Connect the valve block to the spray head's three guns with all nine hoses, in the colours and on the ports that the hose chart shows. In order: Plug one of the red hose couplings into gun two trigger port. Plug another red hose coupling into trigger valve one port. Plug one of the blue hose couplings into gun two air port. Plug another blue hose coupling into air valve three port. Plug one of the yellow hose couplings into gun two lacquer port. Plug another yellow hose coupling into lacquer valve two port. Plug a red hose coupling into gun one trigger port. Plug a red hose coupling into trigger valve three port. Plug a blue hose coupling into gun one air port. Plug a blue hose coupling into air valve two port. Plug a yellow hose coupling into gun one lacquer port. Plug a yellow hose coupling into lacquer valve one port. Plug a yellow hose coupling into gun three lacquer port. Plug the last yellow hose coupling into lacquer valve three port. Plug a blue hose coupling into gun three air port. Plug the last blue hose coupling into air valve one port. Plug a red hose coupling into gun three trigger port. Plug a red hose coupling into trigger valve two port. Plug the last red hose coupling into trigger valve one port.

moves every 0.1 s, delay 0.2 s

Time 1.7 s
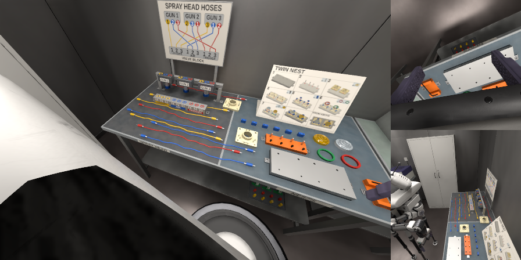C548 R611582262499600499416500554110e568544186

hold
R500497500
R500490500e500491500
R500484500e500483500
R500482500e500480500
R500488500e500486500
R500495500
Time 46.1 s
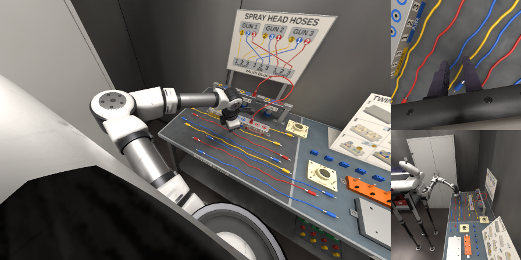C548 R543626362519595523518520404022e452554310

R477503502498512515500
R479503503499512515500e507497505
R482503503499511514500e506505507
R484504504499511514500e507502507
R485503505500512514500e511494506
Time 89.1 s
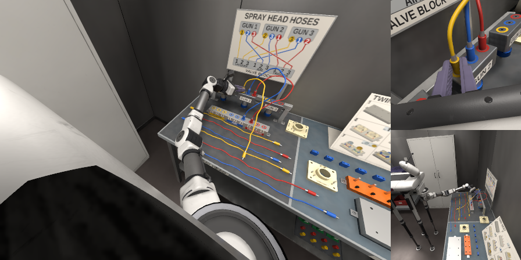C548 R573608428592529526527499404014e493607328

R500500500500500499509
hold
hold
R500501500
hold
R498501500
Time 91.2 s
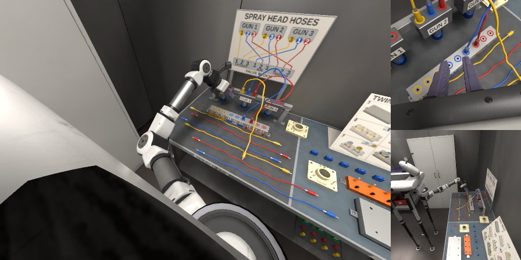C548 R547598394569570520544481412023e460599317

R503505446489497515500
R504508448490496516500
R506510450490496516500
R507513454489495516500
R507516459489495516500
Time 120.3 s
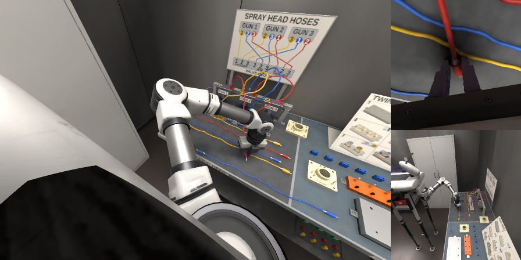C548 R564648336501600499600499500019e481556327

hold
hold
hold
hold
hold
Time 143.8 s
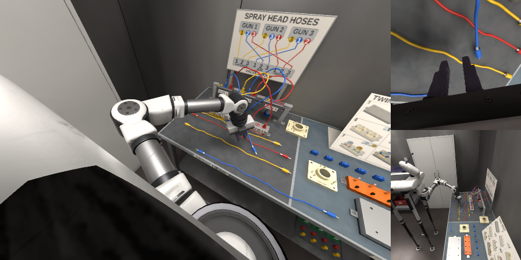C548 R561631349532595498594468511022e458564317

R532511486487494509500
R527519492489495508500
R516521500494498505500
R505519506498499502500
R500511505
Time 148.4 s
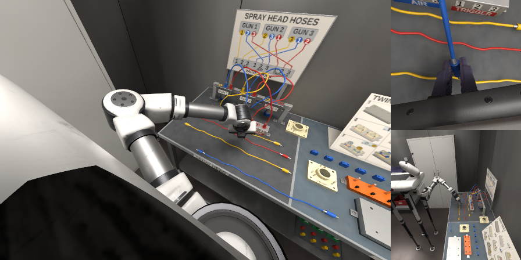C548 R561629357538585536591474467014e454556312

R492493531511514495500
R494494534512514495500
R495495534512514495500e495512498
R496496531512513495500e495519499
R496498526512513494500e492528497
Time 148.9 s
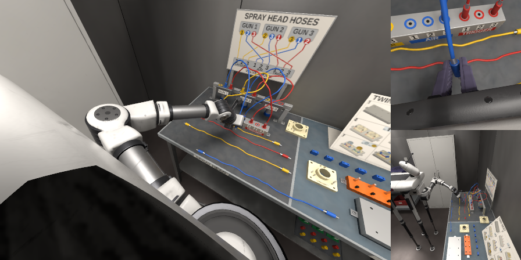C548 R556625372555573540576475440014e445562307

R496499522512512493500
R496499519512512492500
R497499515512512491500
R497500513512512491500
R498500512513511491500
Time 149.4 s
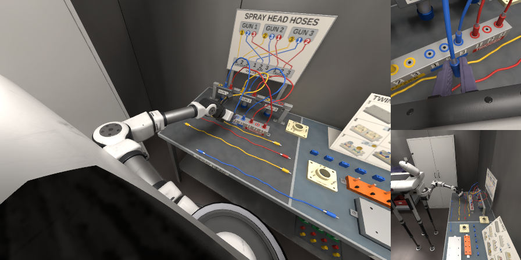C548 R554624386572557539557483420014e442579305

R501501512513511491500
R507502513512511491500
R514504514511510492500
R523506514508507494500
R530506513505504497500
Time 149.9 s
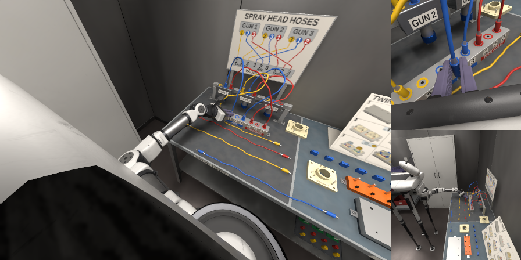C548 R554624393588535533537495407014e447610302

R529505510
R522503507
R511502504
hold
hold
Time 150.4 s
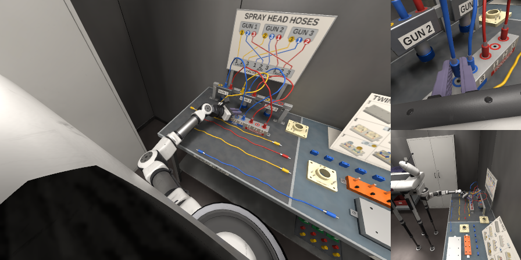C548 R567627399592528529530500405014e459617309

hold
hold
hold
hold
hold
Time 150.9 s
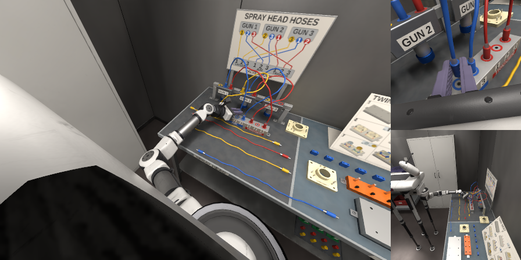C548 R568627399592528529530500405014e460617309

R499505502
R497510503
R498511502
R499509501
R500508500
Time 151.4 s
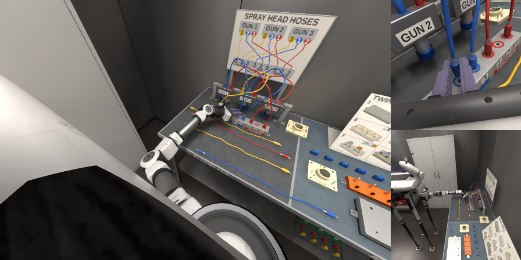C548 R567630400592528529530500405014e460619309

R500507500
R500507500
hold
hold
hold
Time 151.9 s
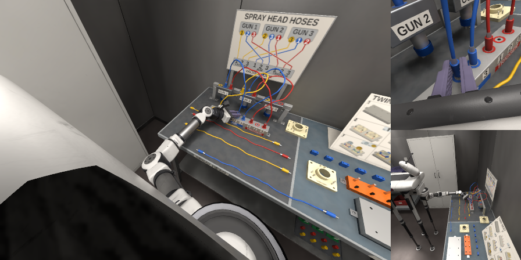C548 R567633400592527530530501405014e461621308

R500506500
R501509501
R501512501
R501514501
R501516501
R501515501
hold
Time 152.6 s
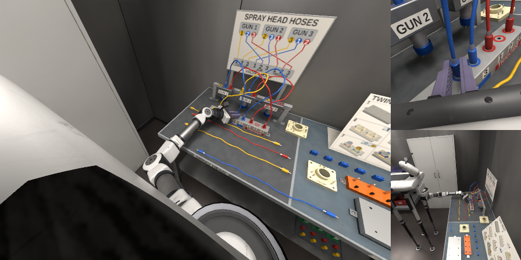C548 R567634401592526530530501405014e462623308

hold
R501506501
R501498501
R501496501
R500496501500500501500
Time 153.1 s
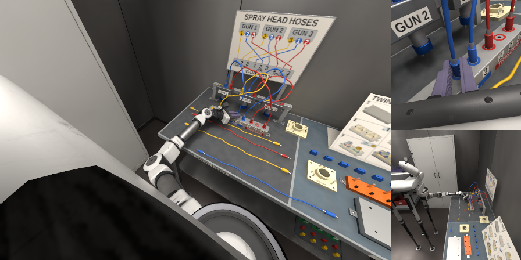C548 R567634400592526530530501405014e462623308

hold
hold
R500496500
hold
hold
R500499501
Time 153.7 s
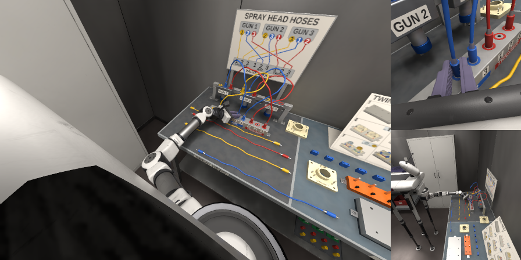C548 R567634400591529529530500405014e461620309

R500500501501500499510
R500501501501500499509
hold
hold
hold
hold
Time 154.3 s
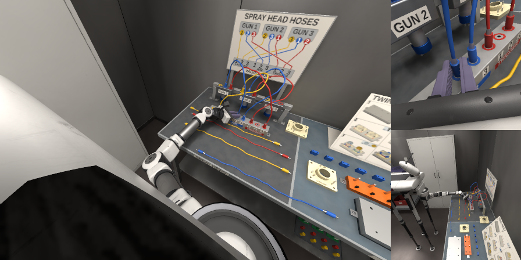C548 R567634400592528529530501405016e462621309

R497500498
R486497495
R474494491500500501500
R463493489500502505500
R461493489500504509500
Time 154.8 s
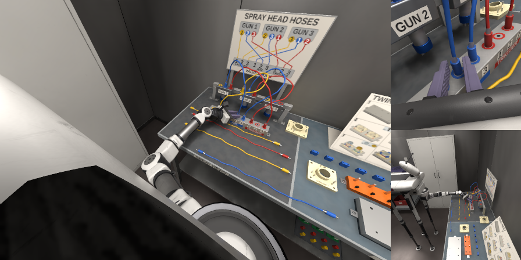C548 R564633399592528529530501405023e460621307

R467496492501505513500
R476500495501507517500
R482502497501508518500
R484502499501507518500
R484502499501507518500
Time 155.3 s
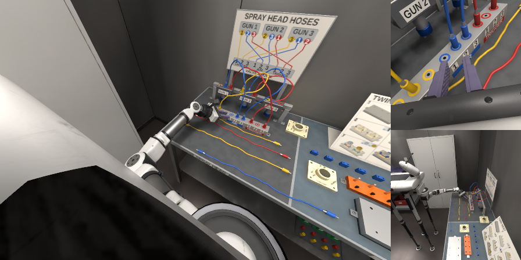C548 R547631395587544523523507403023e449611304

R485502499501507519500
R484503499501507519500
R482502499502507518500
R479502499502507518500
R477503498502507518500
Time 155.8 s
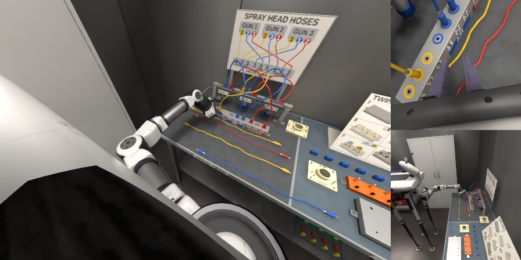C548 R539632394569571514506514401023e449594310

R473503497502507518500
R468503496502507518500
R461502495503508518500
R455503494503508518500
R453503494504507517500
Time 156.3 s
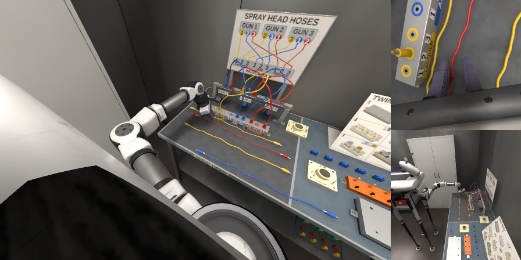C548 R525634393544589510488517402023e448581312

R454502496504507517500
R460500498504507518500
R466499501503506519500
R471498503503505519500
R475498504504505518500
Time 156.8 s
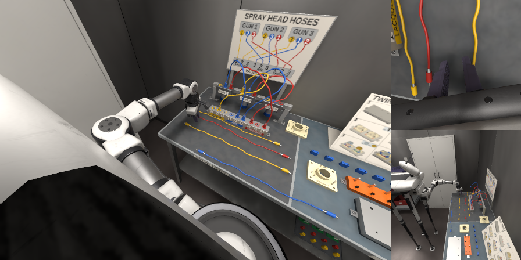C548 R502635391515598513469518407023e444570307

R478497505504505518500
R480496506503505519500
R482497506503505519500
R485501505503505518500
R488507503504505517500
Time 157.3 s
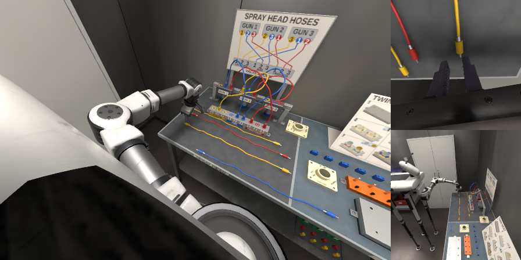C548 R488634393483596520455510411023e447560308

R493513501503504515500
R501517498502502509500
R505517497
R504510497500500501500
hold
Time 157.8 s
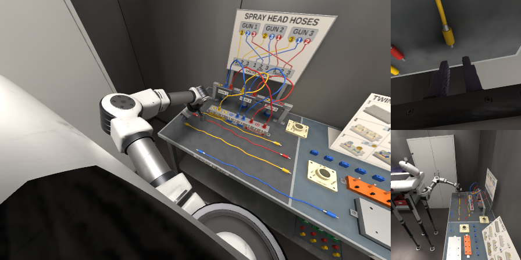C548 R483638394459587527447501415023e453558312

hold
R500500500
R502502500
R507506498500501500500
R511510496500502501500
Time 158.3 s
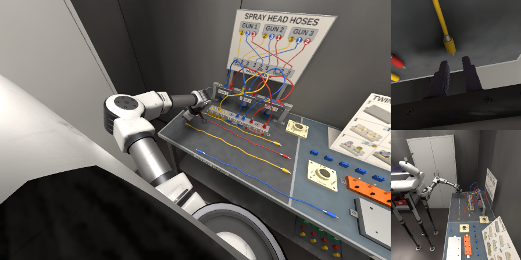C548 R484641393458587527447501415023e453559313

R510512496
R506512497
R502512498
R500510500
R500506500
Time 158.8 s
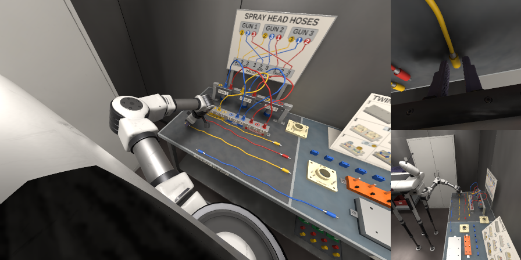C548 R488647392458586528445500416023e455561315

hold
hold
R500500500499501500478
hold
hold
hold
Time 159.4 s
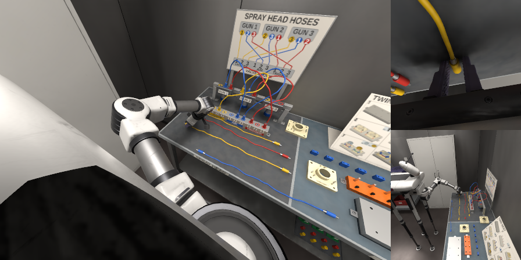C548 R488649392458587528445500417023e455562315

hold
hold
hold
hold
R498488501500500499500
R495476502501500497500
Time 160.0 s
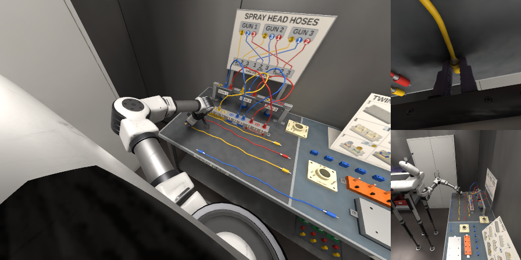C548 R488649392458587528444500417013e455562315

R486470504502502492500
R477472506502503487500
R472477508502504484500
R471483508502505482500
R471486507503505481500
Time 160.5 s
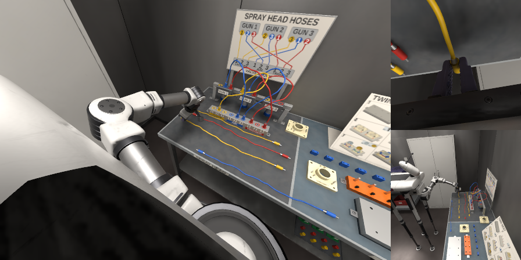C548 R481636394472591531443510419013e448557308

R472486507504505481500
R472486508504505481500
R473486508503505481500
R475485509502504481500
R478485510502503481500
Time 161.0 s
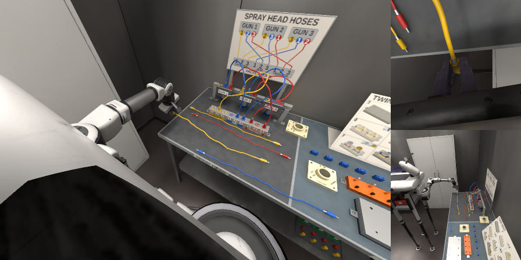C548 R466628398507593537443534425013e433564292

R482485512502502481500
R485485514502500481500
R491485518501498481500
R497485521499496482500
R504486524498494483500
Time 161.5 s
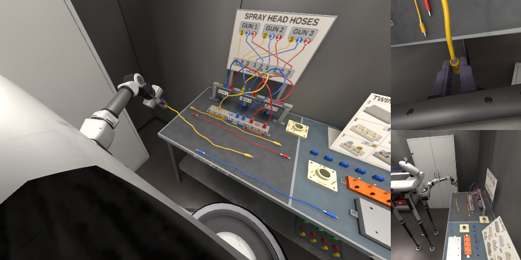C548 R455619406542581540459556428013e432578292

R511487527497492483500
R518489529496491484500
R524490530494489486500
R528491529493488487500
R531491528493488487500
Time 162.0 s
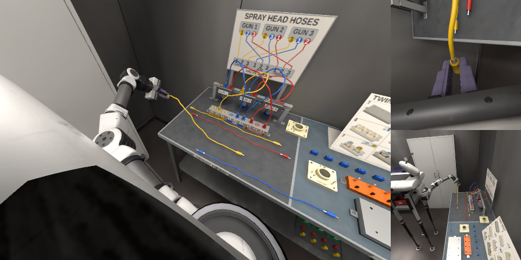C548 R462612420559569542488559420013e443580307

R534492527493488487500
R537491525492488488500
R539491521491488488500
R541490518491488488500
R544491514491489488500
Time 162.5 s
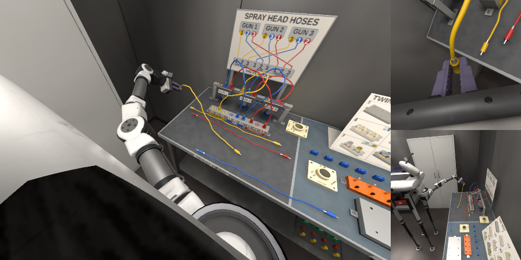C548 R481608433565561546519545413013e455579317

R547490511490490487500
R550490506489490487500
R552489503489490488500
R553489501489491488500
R553490501489492488500
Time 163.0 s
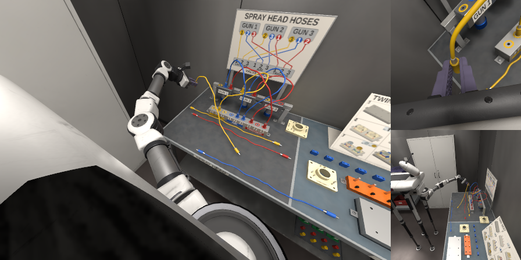C548 R504603438569555548542523412013e460579320

R550493505491493490500
R546496510494495493500
R540500515496497496500
R535504519498498498500
R528505517
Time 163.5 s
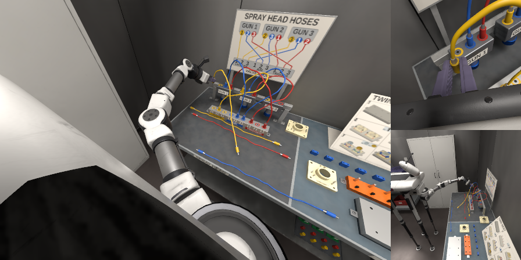C548 R531599441572550548555501416013e467578325

R520504513
R510501507
hold
hold
hold
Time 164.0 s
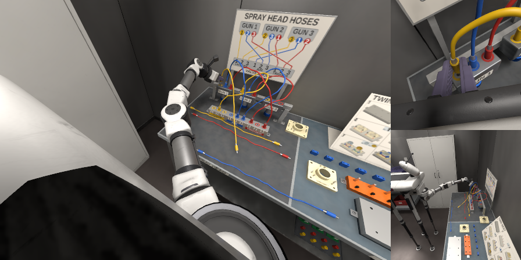C548 R542601448572550548556499417013e483578331

hold
hold
hold
hold
hold
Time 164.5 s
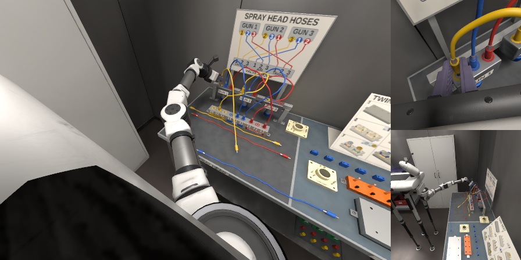C548 R542601448572550548556499417013e483578331

R501506503
R501511505
R501512503
R500510501
R500508500
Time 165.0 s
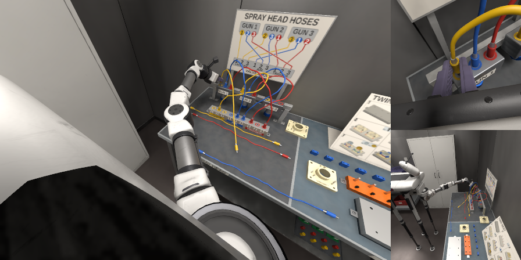C548 R542604449572550548556499417013e485579332

R500507500
R500507500500500501500
hold
hold
hold
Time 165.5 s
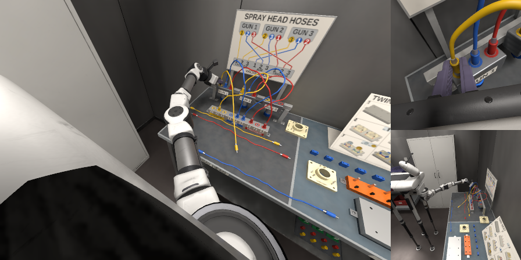C548 R542606449572550548556500417013e485581332

hold
R500506501
R500509501
R500512501
R500514501
R500517501
R500519501
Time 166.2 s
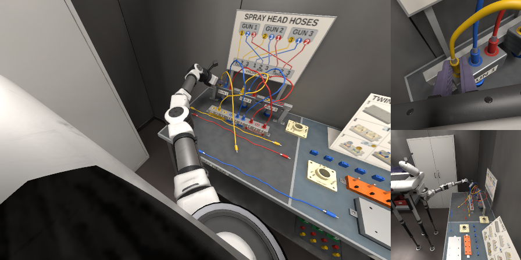C548 R542607450572549549556500417013e486582332

hold
R500515501
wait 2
R500506501
R500498501
R500496501
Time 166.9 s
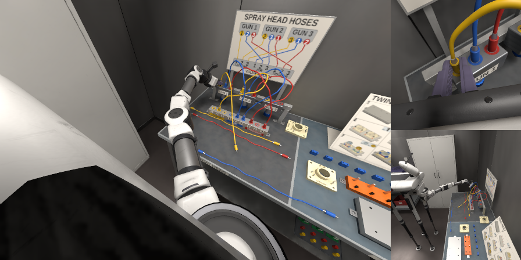C548 R542608450573548549556500417013e485583332

hold
hold
hold
hold
hold
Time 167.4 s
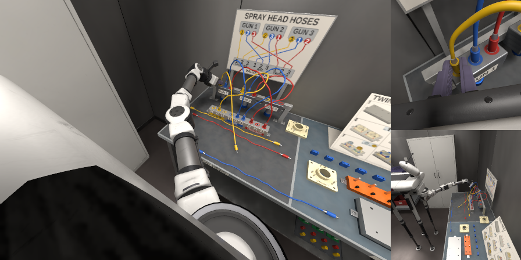C548 R542608449571551548556499417013e486581332

R499498500
R499499500501500499510
R499500500501500499509
hold
hold
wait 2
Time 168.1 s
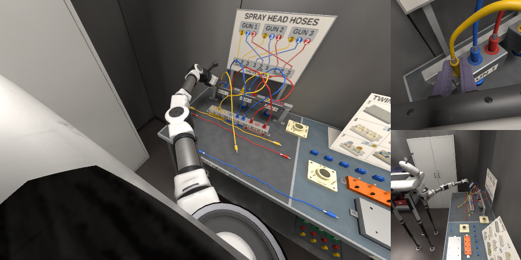C548 R542608449572550548556500417014e486582332

R501501500
hold
Re502505501
Re502508500
Re503511500
Re504510501
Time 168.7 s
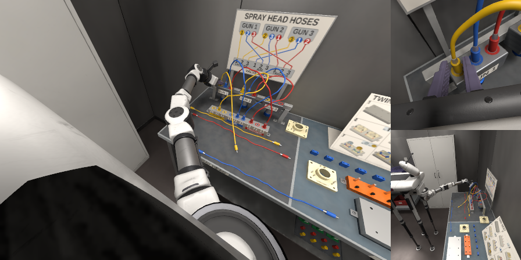C548 R542608449572550548556500417022e486582332

R499501499e502511500
R491497494e487510495
R480495487
R468493479499499501500
R463497473497499502500
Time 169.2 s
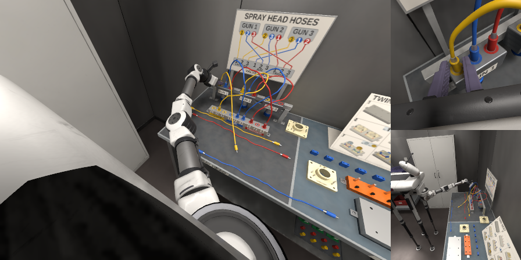C548 R541608448572550548556500417022e485588331

R462507471492498504500
R465519470488497507500
R471524468486495509500
R477523465485493509500
R485517460486491509500
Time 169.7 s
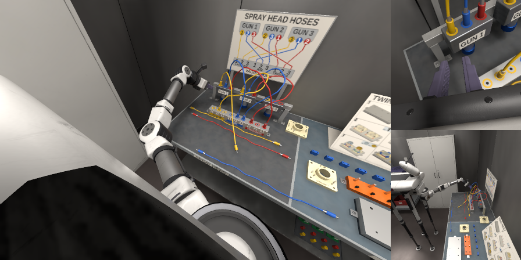C548 R522610435567559546559495419022e463591321

R491511455487489509500
R496506451489488509500
R499502449490487508500
R502499448490486508500e480480481
R505498448490486508500
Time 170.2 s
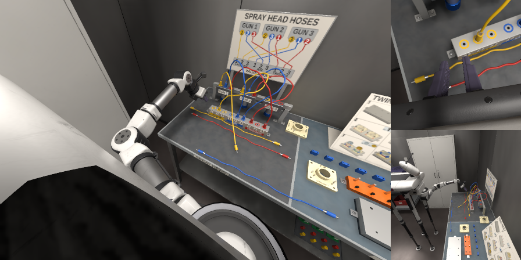C548 R515618410546580540576489436022e444584307

R508498448490486507500
R511499448489486507500
R514501450488487508500
R518504452487489508500
R523506455486489507500
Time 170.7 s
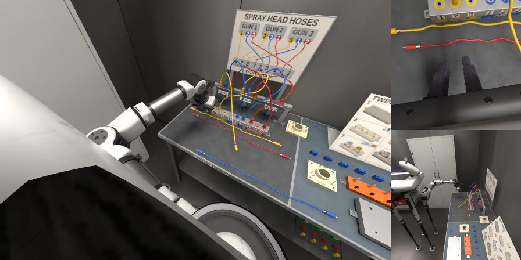C548 R518617385526590535590490457022e438575301

R526508458485490506500
R530511461484491506500
R532513464484492505500
R535515468483493505500
R536516470483493504500
